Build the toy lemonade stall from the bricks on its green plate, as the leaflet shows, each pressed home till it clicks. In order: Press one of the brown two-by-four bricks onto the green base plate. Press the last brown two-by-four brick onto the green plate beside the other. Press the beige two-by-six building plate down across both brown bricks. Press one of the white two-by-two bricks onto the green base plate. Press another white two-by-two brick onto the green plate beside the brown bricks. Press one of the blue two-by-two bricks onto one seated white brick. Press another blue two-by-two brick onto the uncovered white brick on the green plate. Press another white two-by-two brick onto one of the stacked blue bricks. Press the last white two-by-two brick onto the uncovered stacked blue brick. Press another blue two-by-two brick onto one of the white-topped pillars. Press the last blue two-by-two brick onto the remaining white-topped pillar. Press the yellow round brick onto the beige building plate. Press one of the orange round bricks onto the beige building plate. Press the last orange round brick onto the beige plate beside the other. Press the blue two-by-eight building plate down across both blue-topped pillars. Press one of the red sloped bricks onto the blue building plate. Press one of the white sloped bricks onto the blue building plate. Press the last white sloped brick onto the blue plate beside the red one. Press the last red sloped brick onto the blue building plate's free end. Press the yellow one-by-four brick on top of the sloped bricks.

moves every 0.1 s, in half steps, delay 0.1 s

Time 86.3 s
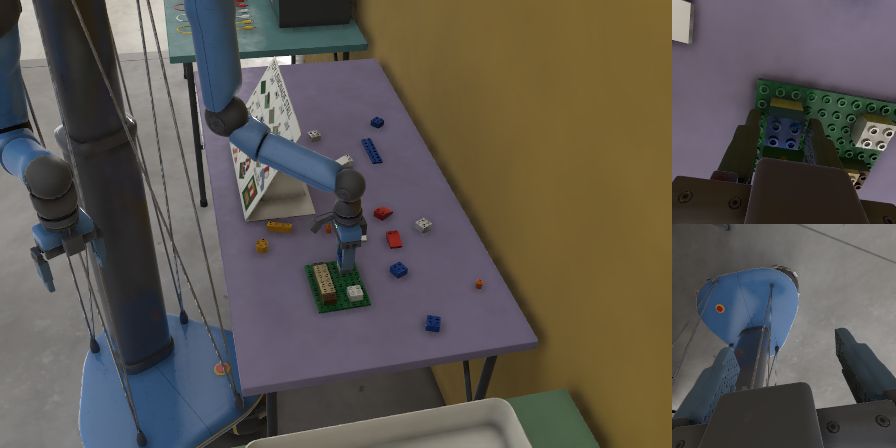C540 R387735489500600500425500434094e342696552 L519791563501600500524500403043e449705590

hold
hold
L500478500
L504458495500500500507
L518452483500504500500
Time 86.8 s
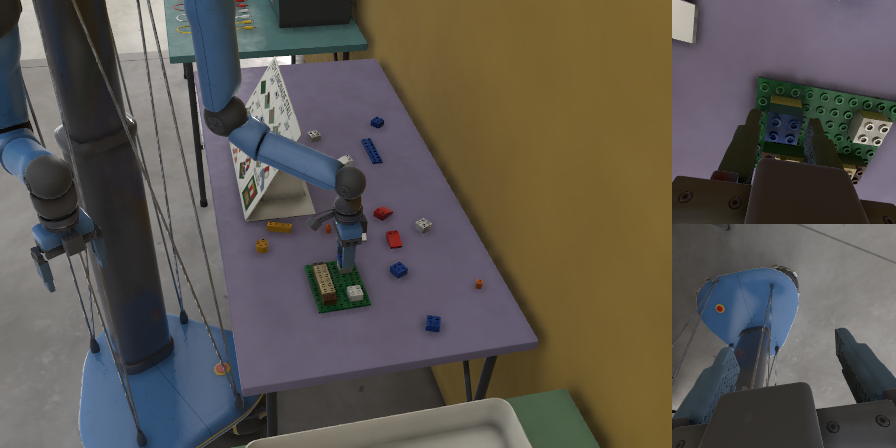C540 R387735489500600500425500434094e342696552 L520786562501600500524499403043e448705590

L533454469501508502500
L550454453501512502500
L563456443500514500500
L569456438500516500500
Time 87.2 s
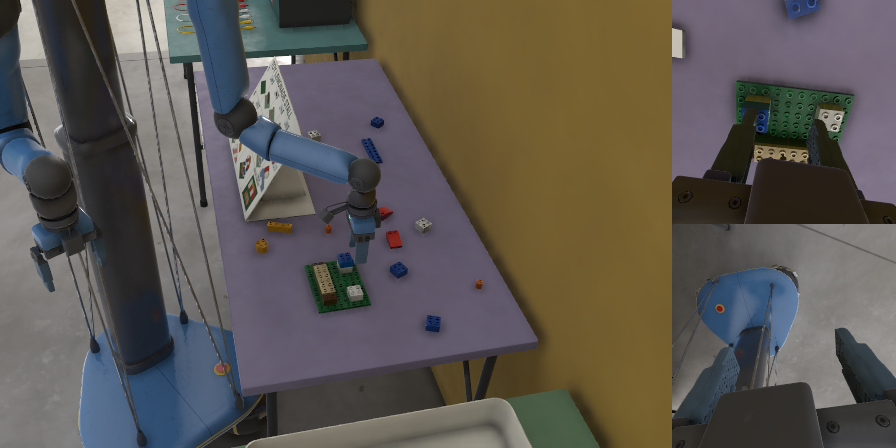C540 R387735489500600500425500434094e342696552 L532774551501600500514500401050e458704585

L568454436500516500500
L568452436500516500500
L568452436500516500500
L568452436500516500500
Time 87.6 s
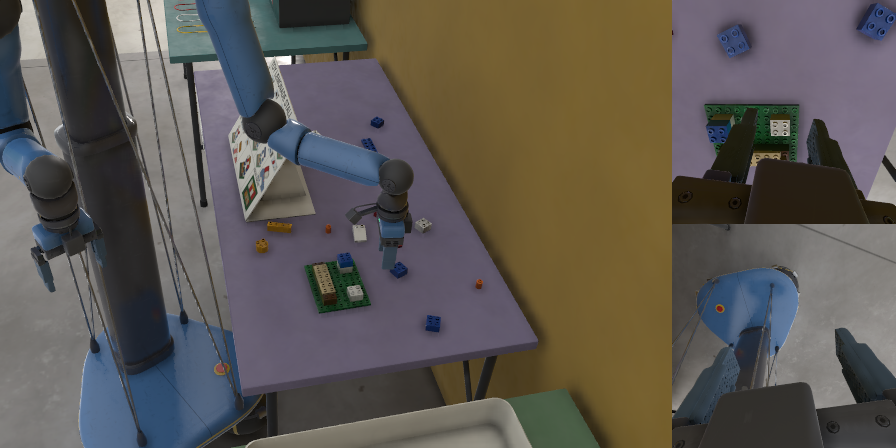C540 R387735489500600500425500434094e342696552 L548764536500600500501500400050e475699575

L569454438500516500500
L569454438498516501500
L565454440498516501500
L556460447499514498500
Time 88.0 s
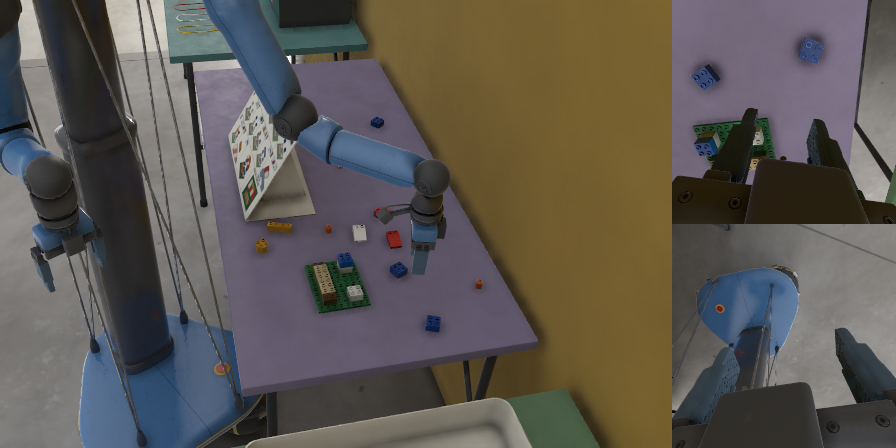C540 R387735489500600500425500434094e342696552 L561755524500600500490500400050e492688564

L547468456499510498500
L535476468500508500500
L523482479500506500500
L510490490
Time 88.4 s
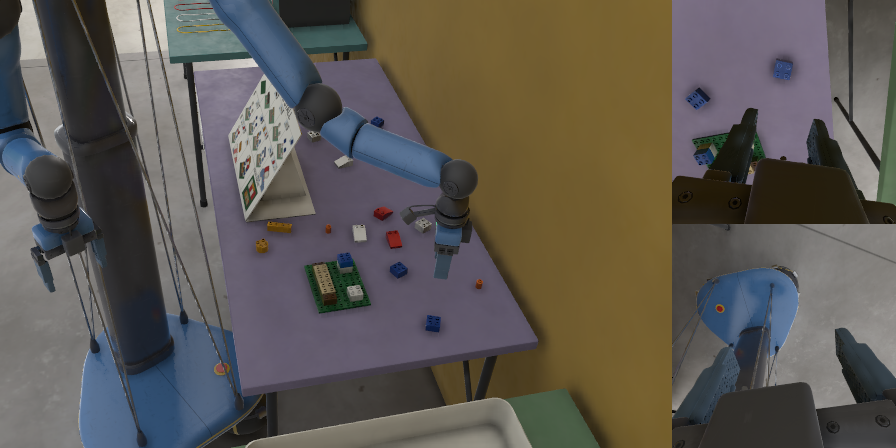C540 R387735489500600500425500434094e342696552 L569750517500600500484500401050e501678557

L504496498
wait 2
R500500500 L500500500
R500506500e500506500 L500506500e498508501
R500518500e500518500 L500518500e498520501
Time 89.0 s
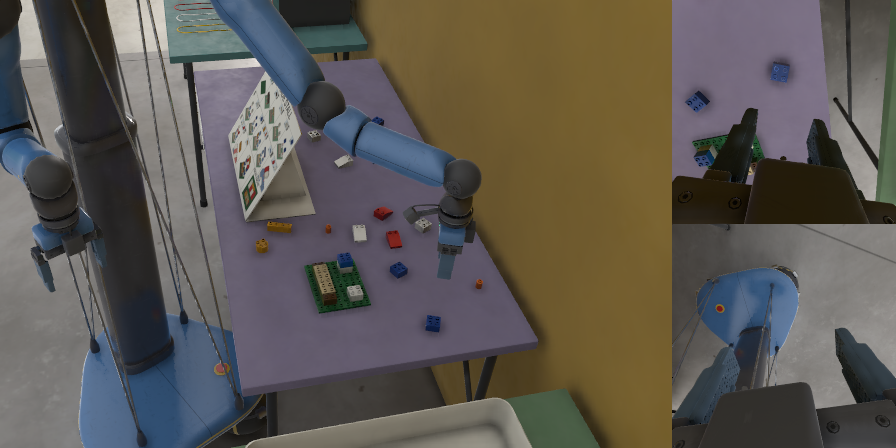C540 R387735489500600500425500434094e342697552 L570749516500600500483500401050e502678557

R500530500e500530500 L500530500e498532501
R500540500e500538500 L500540500e500538500
R500548500e499540503 L500548500e502540499
R500550500e499540503 L500550500e502540499
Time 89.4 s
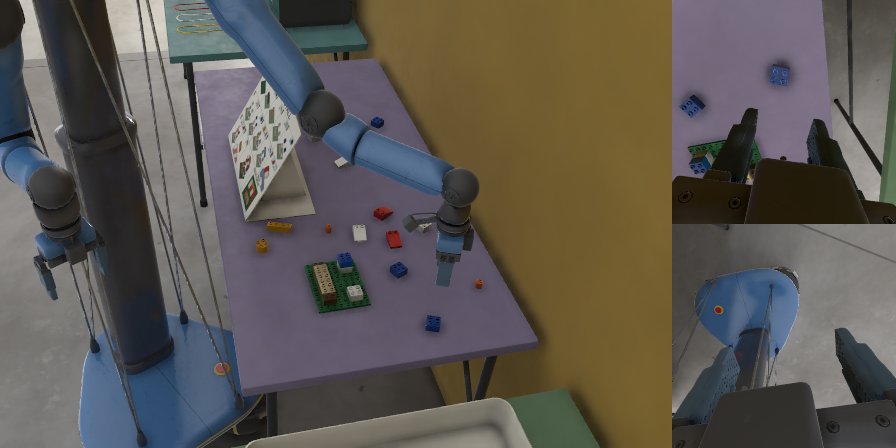C540 R387743489500600500425500434094e341704552 L569757516500600500484500401050e502686557

R500544500e498540501 L500544500e500540500
R498540501e500540500 L500538500e500540500
R498538501e500540500 L500538500e498542501
R500538500e500542500 L500540500e498542501
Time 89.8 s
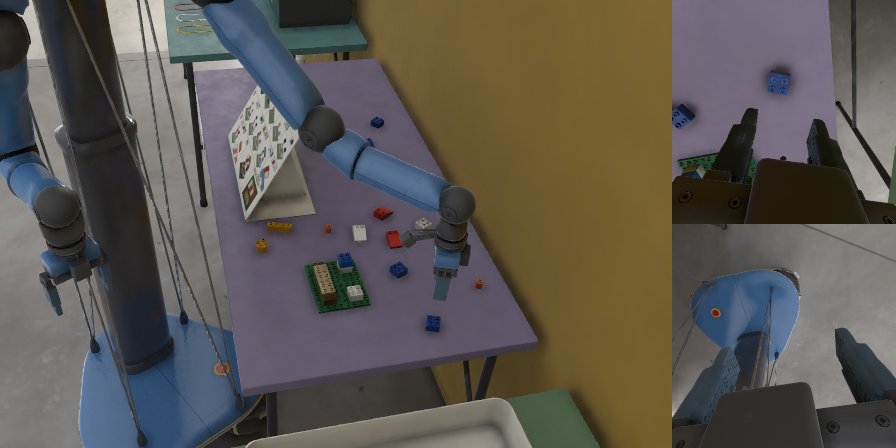C540 R387754489500600500425500434094e341714553 L569768516500600500484500401050e502695557

R500542500e500540500 L500542500e500542500
R500542500e500540500 L500540500e500542500
R500540500e500540500 L500540500e500542500
R500538500e500540500 L500540500e500540500
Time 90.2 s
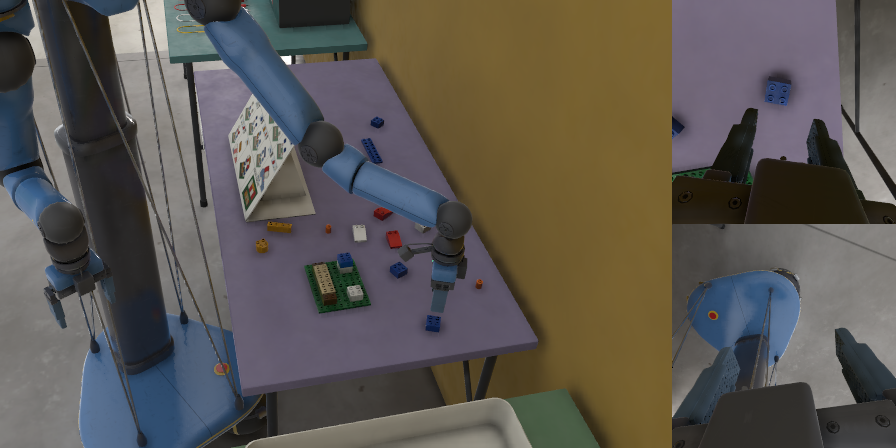C540 R387763489500600500425500434094e341723553 L570777516500600500484500401050e502704557

R500540500e500540500 L500538500e500540500
R500540500e500540500 L500538500e498542501
R500534500e500542500 L500534500e498544501
R500524500e501542497 L500526500e496544502
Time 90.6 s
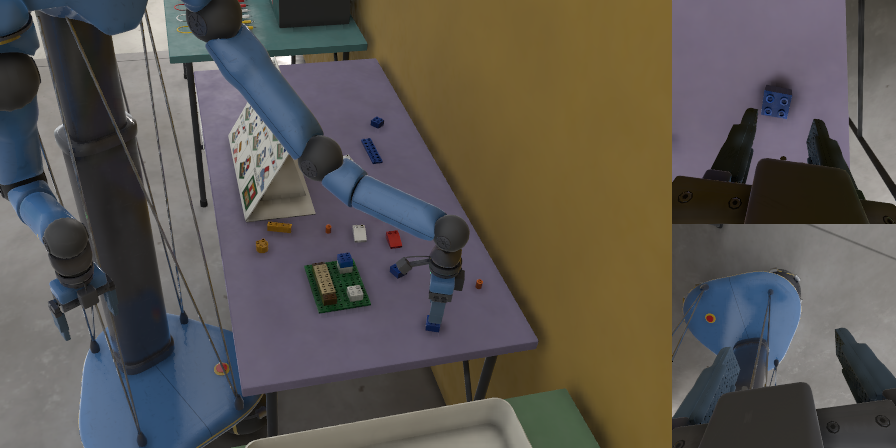C540 R387772489500600500425500434094e341732552 L569786516500600500484500401050e502714557

R500514500e501526497 L500514500e496526502
hold
hold
hold
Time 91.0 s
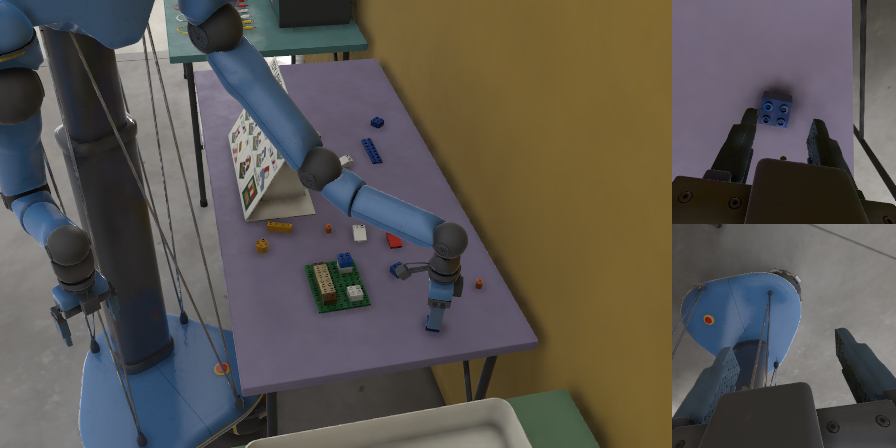C540 R387774489500600500425500434094e342735552 L570788516500600500484500401050e502717557

hold
L502512508
L504522516500502500500
L504522512
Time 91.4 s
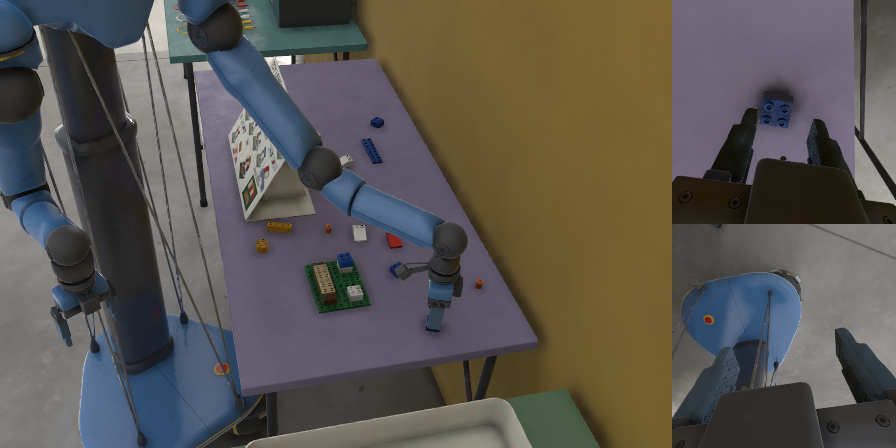C540 R387774489500600500425500434094e342735552 L570790517500600500483500401050e502717558

L500518504
L500516500
L500516500
L500516500
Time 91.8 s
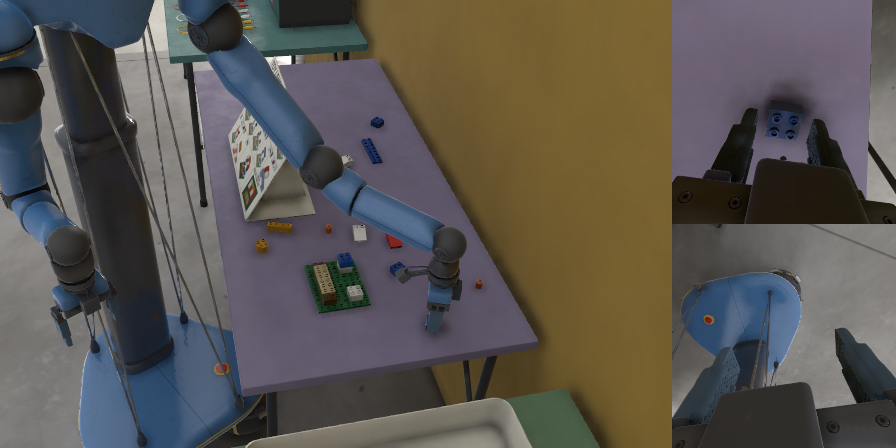C540 R387774489500600500425500434094e342735552 L570794519500600500483500402050e503716558

L500514500
L500508500
hold
hold
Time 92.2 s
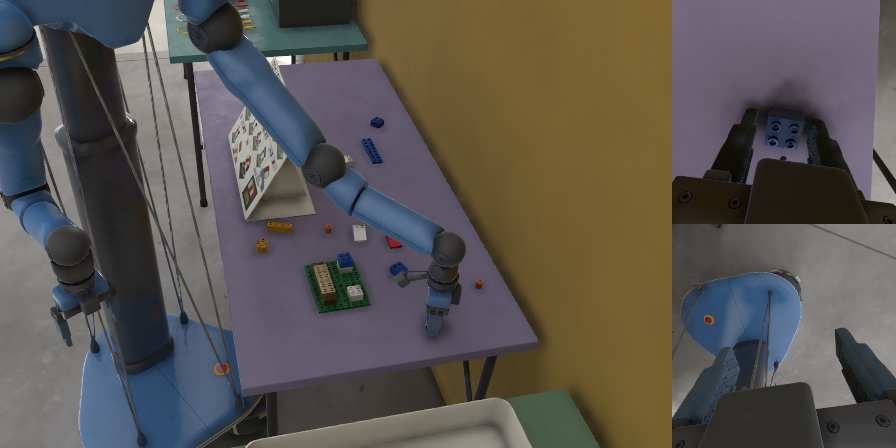C540 R387774489500600500425500434094e342735552 L570797519500600500483500402050e504715557

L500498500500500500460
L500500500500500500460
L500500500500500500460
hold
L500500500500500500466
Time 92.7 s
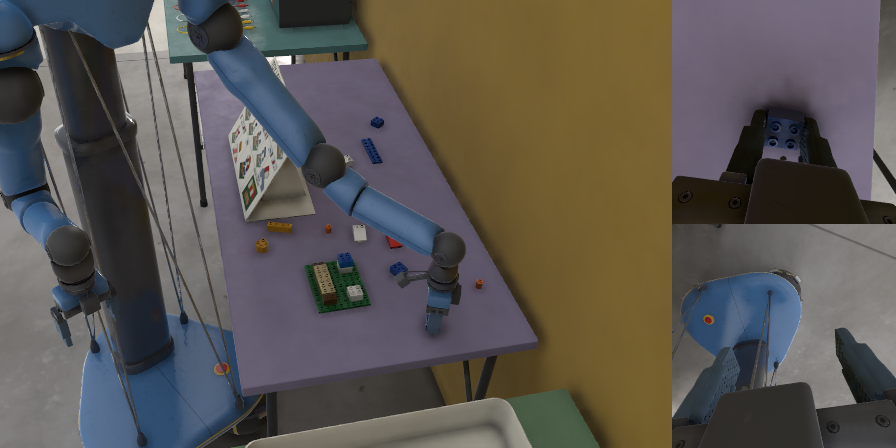C540 R387774489500600500425500434094e342735552 L570797518500600500483500402031e504715557

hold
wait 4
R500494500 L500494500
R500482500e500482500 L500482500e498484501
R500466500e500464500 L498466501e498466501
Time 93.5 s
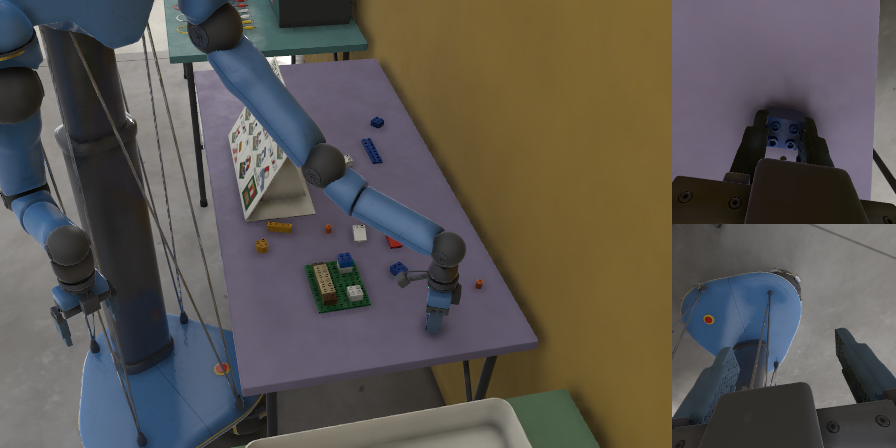C540 R387773489500600500425500434094e342734552 L570796518500600500483500402031e504714557

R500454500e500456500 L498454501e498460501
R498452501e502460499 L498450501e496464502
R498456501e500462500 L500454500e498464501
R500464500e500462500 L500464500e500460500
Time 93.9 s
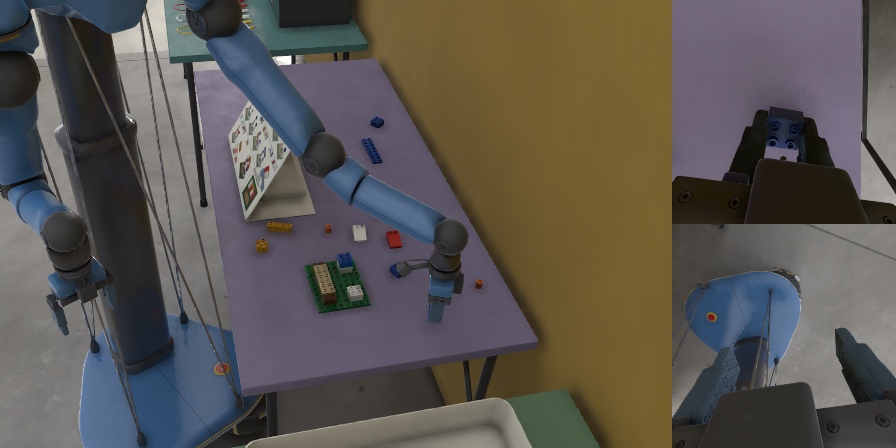C540 R387763489500600500425500434094e342725552 L570786519500600500483500402031e503705558

R502478499e496462502 L500478500e505458497
hold
hold
R498498501
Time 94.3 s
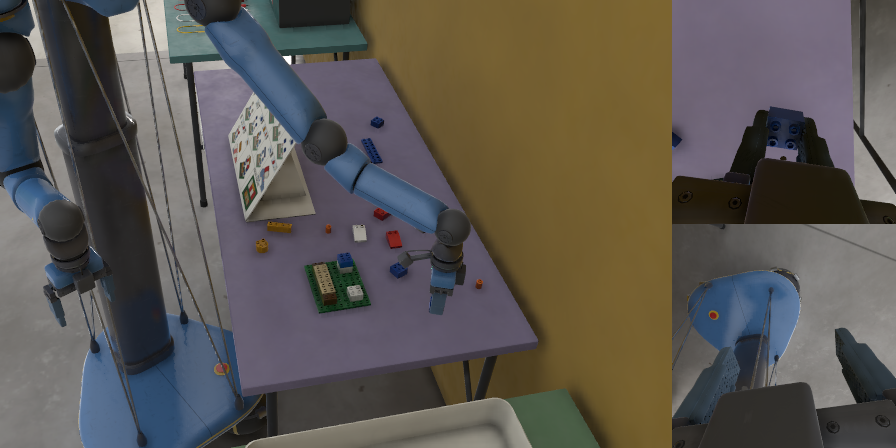C540 R387760489500600500425500434094e342720552 L570782519500600500483500402031e504700557

hold
hold
L480496509500494500500
L459492520500488500500
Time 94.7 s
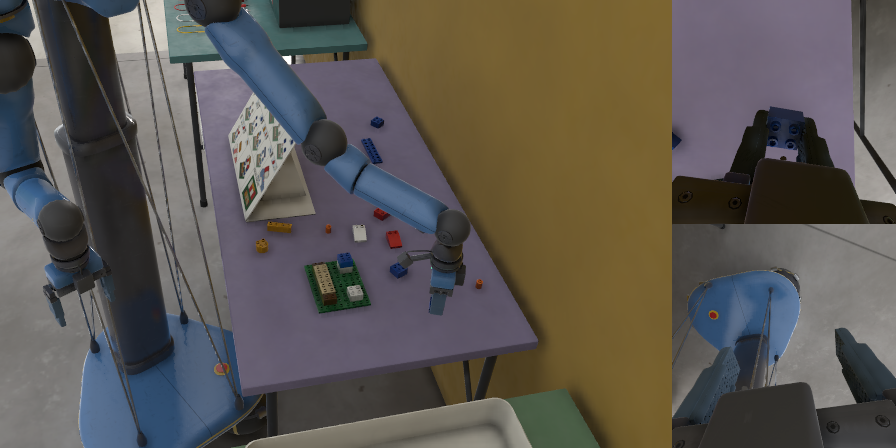C540 R387759489500600500425500434094e342720552 L570782519500600500483500401031e502703558

L436492530500484500500
L420492536500480500500
L409500542500476500500
L407506546501474502500
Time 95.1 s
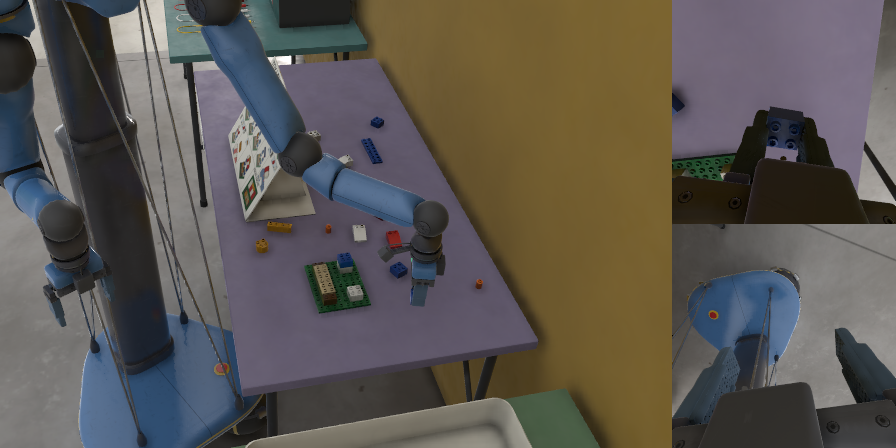C540 R387759489500600500425500434094e342720552 L552780527501600499499499400031e483718568

L407512546501474502500
L411516541501476502500
L421520536501478502500
L436520530500482500500
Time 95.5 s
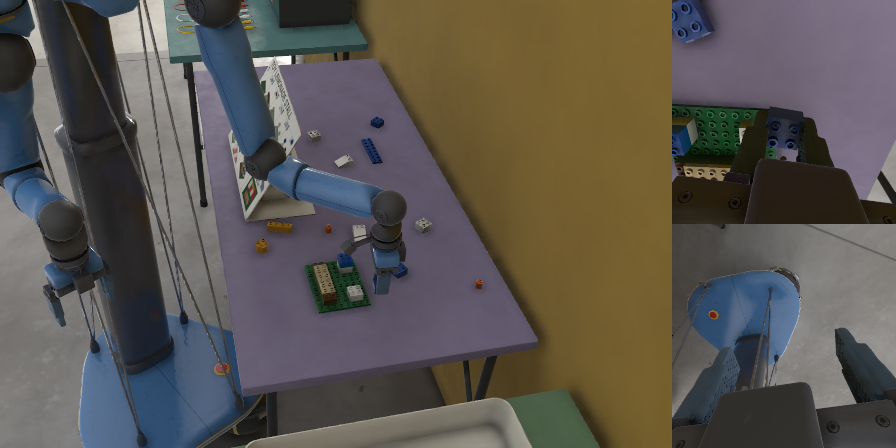C540 R387759489500600500425500434094e342720552 L535783535501600500516500401031e465727579

L453516523500488500500
L469510514500492500500
L486506508
L495502503
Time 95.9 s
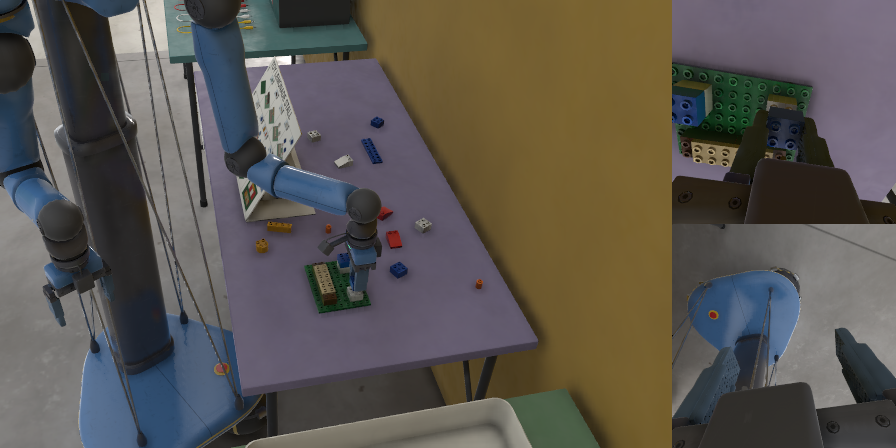C540 R387759489500600500425500434094e342720552 L526786539501600500524500403031e458728583

hold
hold
L500504500
L500508500
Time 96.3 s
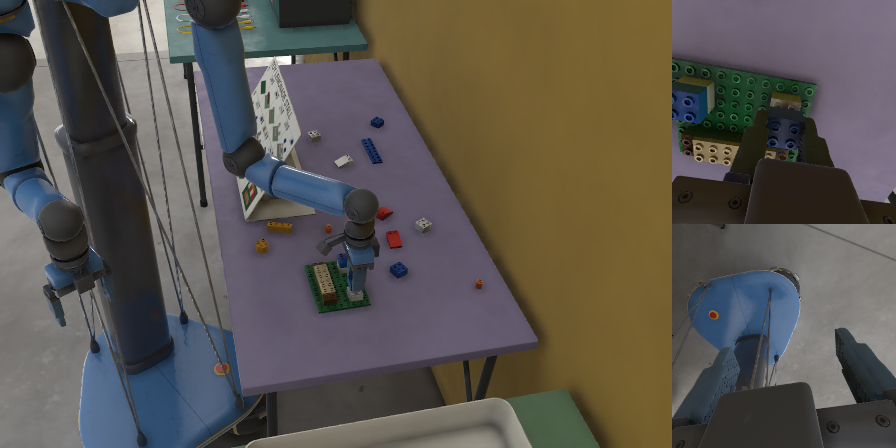C540 R387759489500600500425500434094e342720552 L525787539501600500524500403031e458728583

L500510500
L500512500
L500510500
L500506500
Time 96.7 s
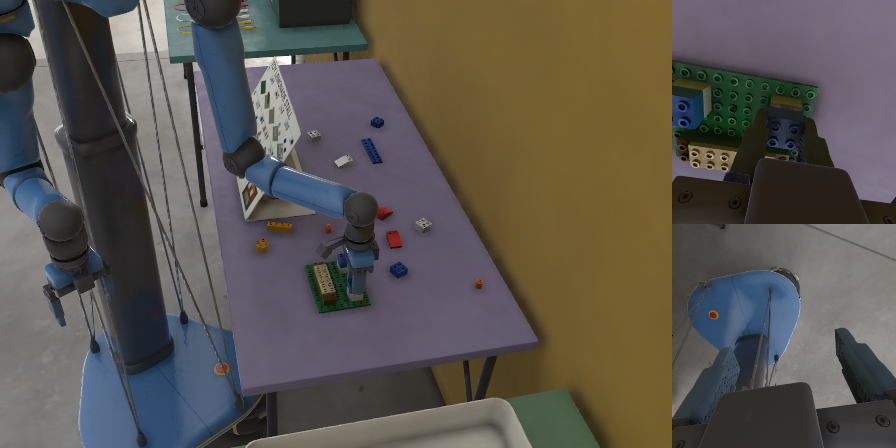C540 R387759489500600500425500434094e342720552 L525789539501600500524500403031e458728583

L501504502
L501506502
L500506500
L500510500
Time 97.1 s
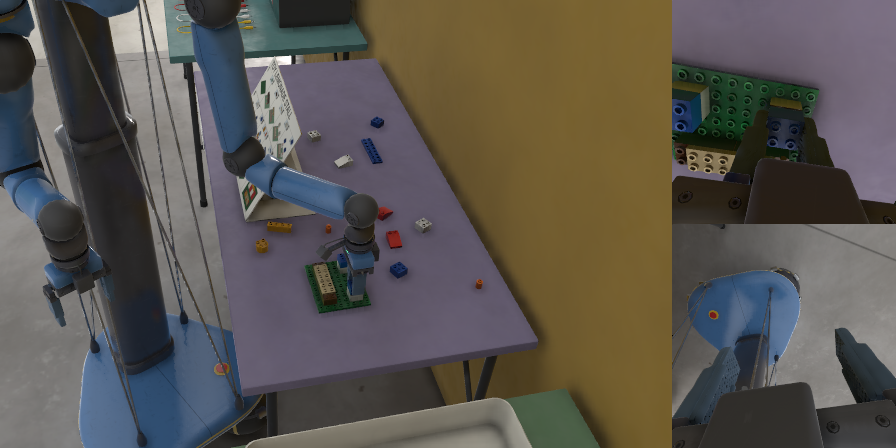C540 R387759489500600500425500434094e342720552 L525790540501600500524500403031e458728583

L500514500
L500516500
L500516500
L500518500
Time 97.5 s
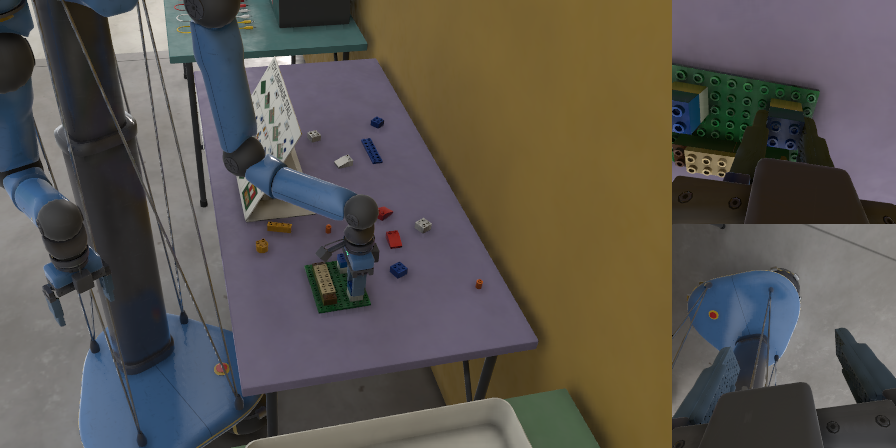C540 R387759489500600500425500434094e342720552 L525790540501600500524500403031e458728583

hold
hold
L500512500
L500506500
L500504500
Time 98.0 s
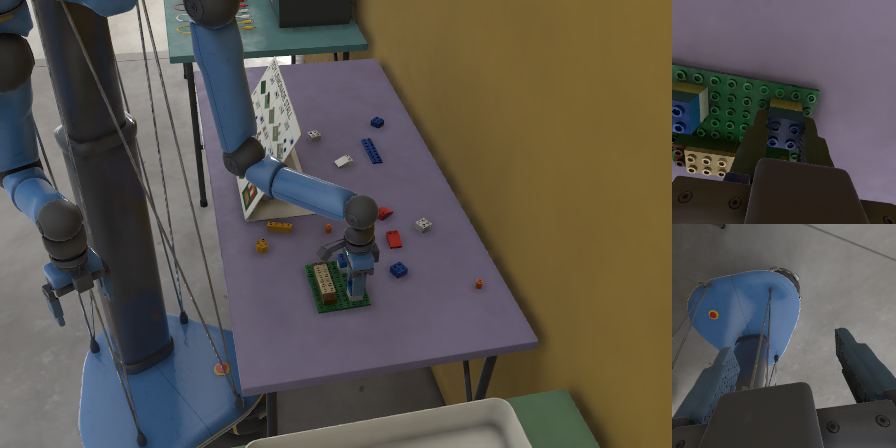C540 R387759489500600500425500434094e342720552 L525790540501600500524500403031e458728583

hold
hold
L500504500500500500512
hold
hold
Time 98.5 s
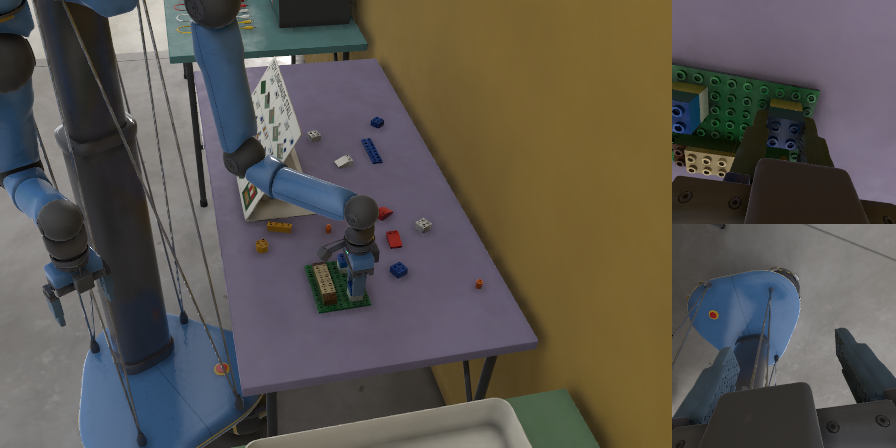C540 R387759489500600500425500434094e342720552 L526790539501600500524500403031e458728583

hold
hold
hold
hold
R500500500
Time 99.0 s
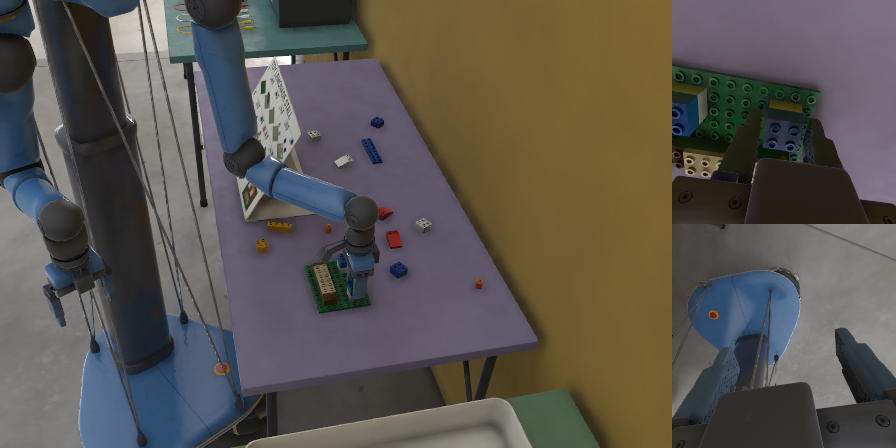C540 R387759489500600500425500434094e342720552 L525791540501600500524500403043e458728583

hold
hold
L500480500
L502460504500498500507
L511458517500496500500
